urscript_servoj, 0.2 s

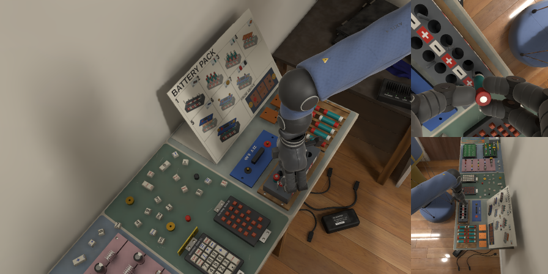R joints 98 22 -113 112 -68 4 11, 627 -14 96, -8 2 -100, -97 22 9, 5, tips 0 -15 158, 15 13 160, -15 12 160. Torso joints 770. Base. Camera 227 318 1092, 53 -15 -83, -40 -91 -9
servoj([1.7049, 0.3843, -1.9751, 1.9612, -1.1830, 0.0640, 0.1980])
rq_move(246)
set_thumb([0.000, -0.015, 0.158])
set_index([0.015, 0.013, 0.160])
set_middle([-0.015, 0.012, 0.160])
set_torso([0.770])
set_base([0.000, 0.000, 0.0000])

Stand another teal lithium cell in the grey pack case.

servoj([1.6997, 0.3848, -1.9778, 1.9568, -1.1806, 0.0598, 0.1933])
rq_move(255)
set_thumb([0.000, -0.010, 0.156])
set_index([0.015, 0.009, 0.158])
set_middle([-0.015, 0.008, 0.158])
set_base([0.000, 0.000, 0.0001])
